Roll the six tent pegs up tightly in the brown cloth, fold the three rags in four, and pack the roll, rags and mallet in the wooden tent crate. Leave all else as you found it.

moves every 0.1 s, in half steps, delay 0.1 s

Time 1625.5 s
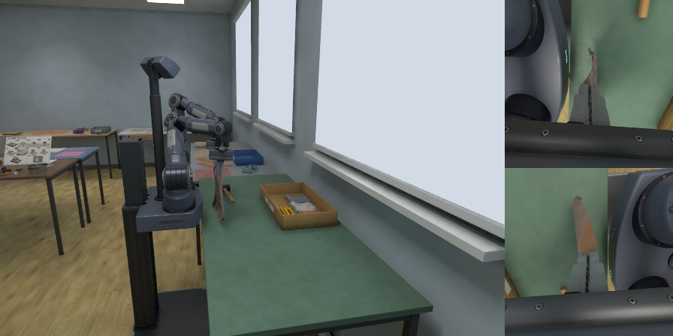C514 R460601613488599508403490479002e401541649 L449601668493599488597510520002e391517715

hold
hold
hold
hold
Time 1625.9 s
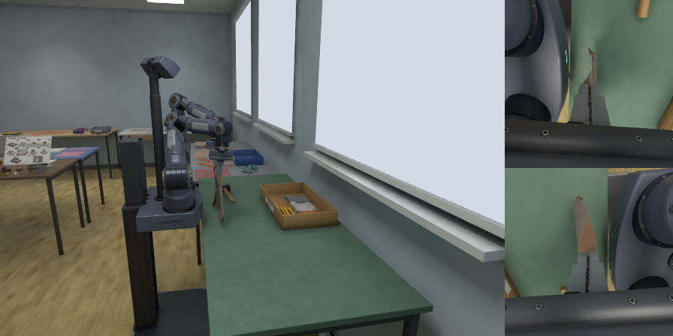C514 R460601613488599508403490479002e401541649 L449601668493599488597510520002e391517715

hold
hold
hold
R508510499 L506510499
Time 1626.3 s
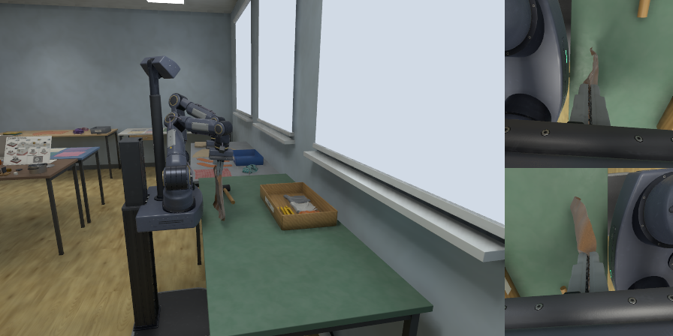C514 R460601613488599508403490479002e401541649 L449601668493599488597510520002e391517715

R516520501500502498500 L516522501
R520526502 L522526502
R520526504 L520526502
R522524502 L522524504502500500500
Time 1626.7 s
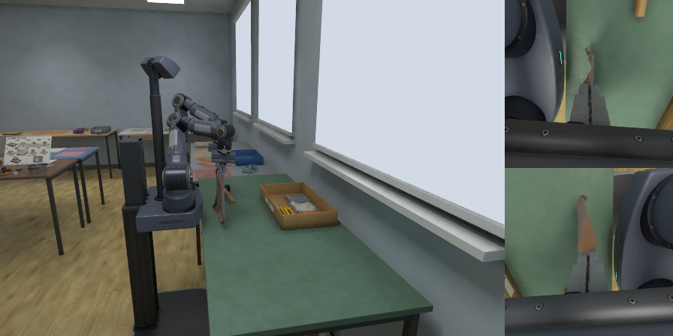C514 R463605613489599508402490480002e404541650 L452605668492599488597510520002e396518716

R524522502 L522522504
R524520502498500500500 L524520504
R526520505 L526520505
R524520504 L526518505502500500500
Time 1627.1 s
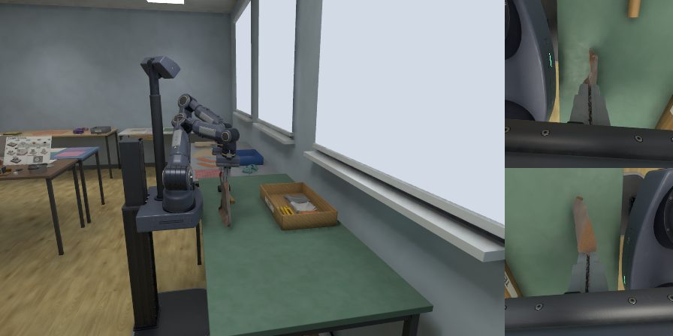C514 R469610614489599507402490480002e410542652 L457610670492599489597510520002e403519717

R526520503 L524520504
R524520502 L524520502
R524520504498500498500 L524520502502500498500
R524518504 L524518504
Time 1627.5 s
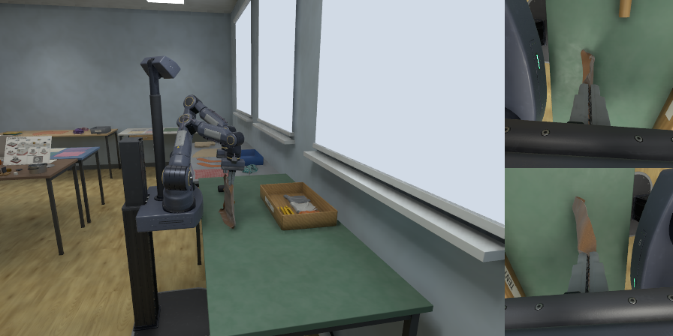C514 R474615616489599507402490480002e416543653 L463615671492599489597510520002e411520718

R524518504 L524520504
R524520502 L524520504
R522522502498500500500 L522522502502500500500
R522522502 L522522504
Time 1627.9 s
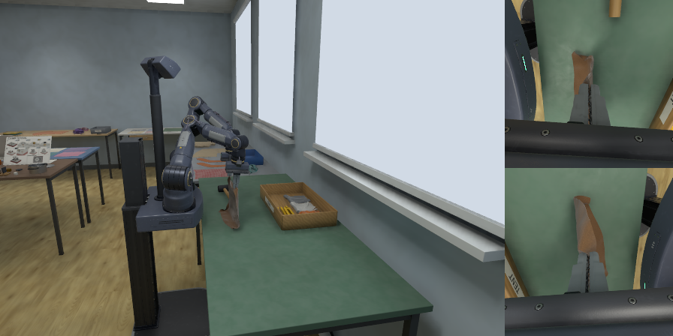C514 R480619617489599506402491480002e421545654 L469619672492599490597510520002e418522719

R522522504 L522522504
R522524504e527518509 L522522504
R522522502 L522522504502500500500
R522522502498500500500 L522522504
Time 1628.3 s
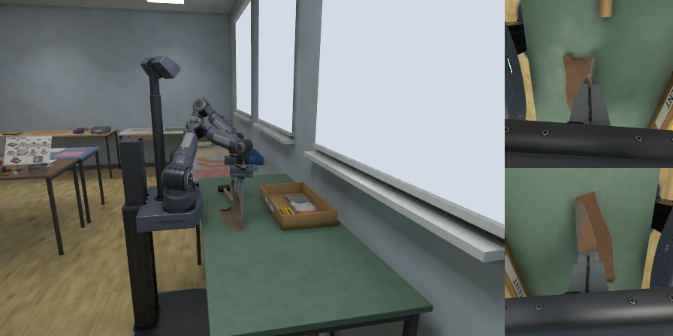C514 R485625618489599505402490480002e426548656 L474624673492599491597510520002e425525719

R522522502 L522520502
R522522504 L522522502502500498500
R522522502 L522522504
R522522502498500498500 L522522504502500500500
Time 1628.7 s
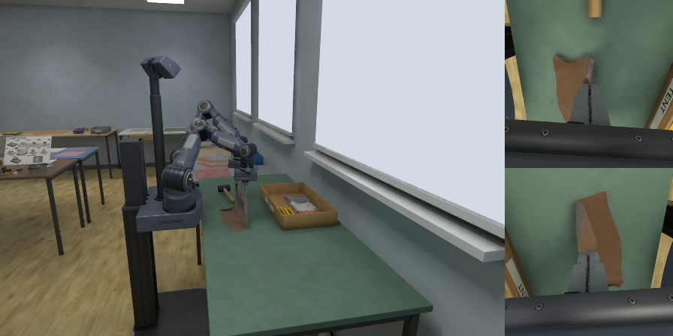C514 R490629619489599504402490481002e432551657 L479629674492599492597510520002e431528719

R522522504 L522522504
R522522504 L522522504
R522522502 L522522504502500498500
R522524502498500498500 L522524504
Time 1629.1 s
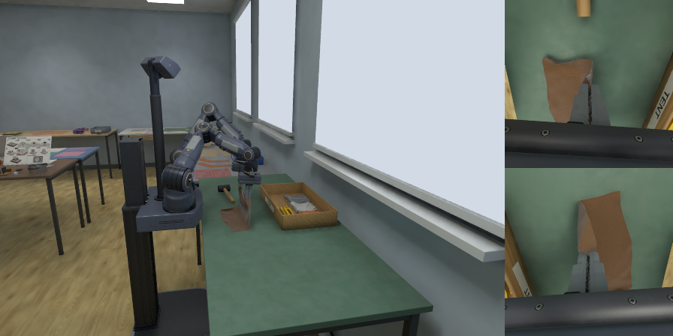C514 R495634620490599503402491481002e436554657 L484634675491599493597510520002e437531719

R522524504 L522524502502502498500
R522524504498500498500 L522524504502500498500
R522522504498500498500 L522522504504500499500
R520522502499500496500 L520522504504500499500
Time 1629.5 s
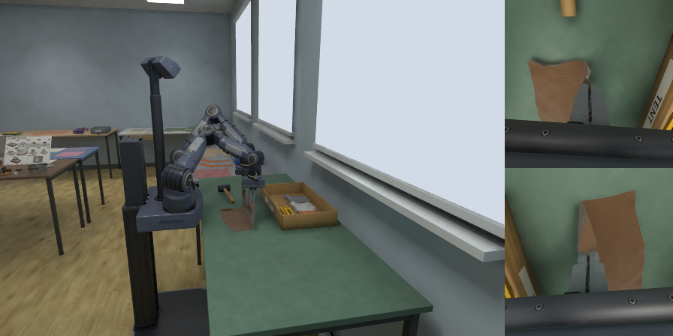C514 R500640621491600502402492481002e440558658 L489640676492600495598509520002e442535718

R522524502499498496500e517524505 L522522504
R522524502 L522524504503500496500
R522524504498500498500 L522524504
R522522504 L522522502502500498500
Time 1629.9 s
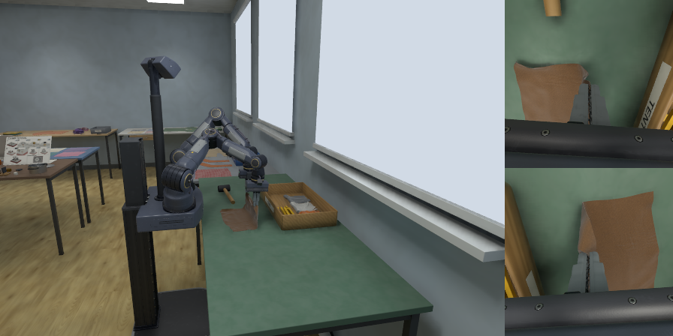C514 R505645622493600501402493480002e444562659 L494645677494600497598507520002e447538717

R520522502498500498500 L522522504504500499500e524524500
R522524502499500496500 L522524504e523524498
R520522504499500496500 L520524504502500498500e521520496
R512514500498500498500 L512512502e513512496
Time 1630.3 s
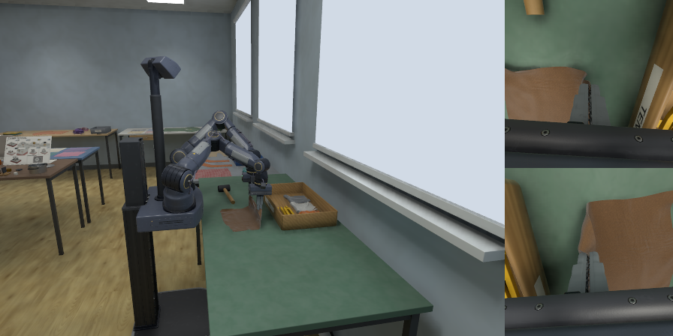C514 R510650623495600500402495480002e447566659 L499650678494600499598506521002e452543716

hold
L498498500
hold
R498498500
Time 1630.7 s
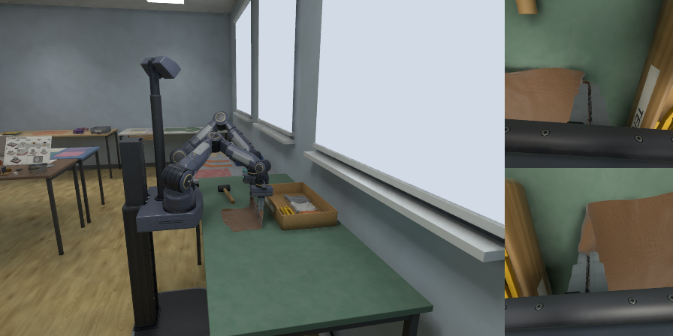C514 R511652623496600499402496480002e449568659 L500652679495600499598505521002e453544716

hold
R502502500 L502502498
R508508499 L506510499500500498500
R512514500 L510514502
R514516503 L514516503
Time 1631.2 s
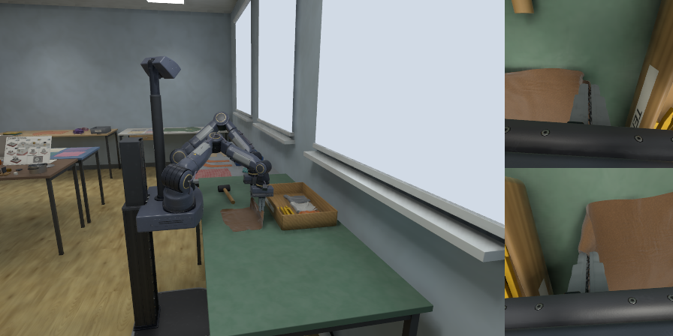C514 R513653623496600499402496480002e449568659 L501653679495600499598505520002e454545716

R512516502 L514516503
R512514502500500498500 L514516503502500498500
R514514501 L512516502
R514516501 L512514500500500498500
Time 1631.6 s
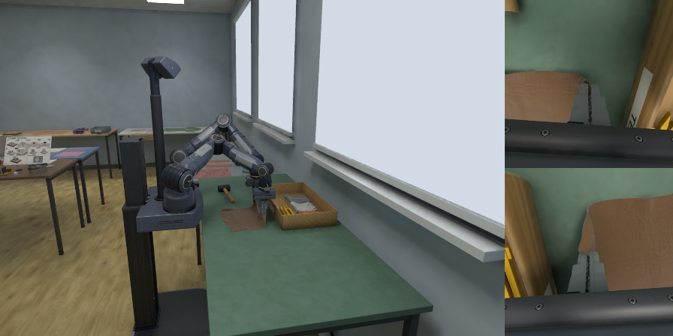C514 R516656624496600499402496480002e452571658 L504657679496600500598504520002e457548715

R514516503 L514514503500500498500
R514514503500500498500 L514516503
R512514502 L512516502500500498500
R512516502500498498500 L512516502501500496500
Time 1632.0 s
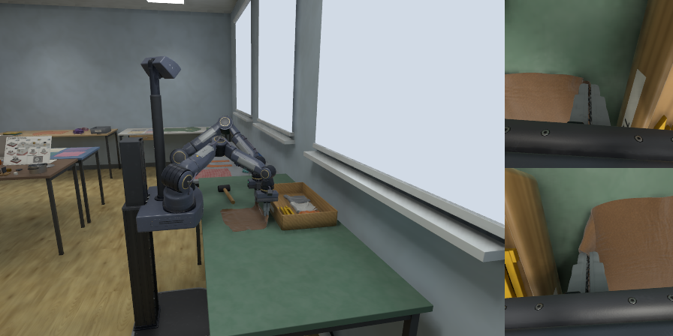C514 R519660625497600499402497480002e455573658 L508660680497600500598503520002e459551715

R512518500501498496500 L512516502
R512518500501500496500 L512516500501500496500
R512516502 L512516502
R512516502501500496500 L512516502501500496500
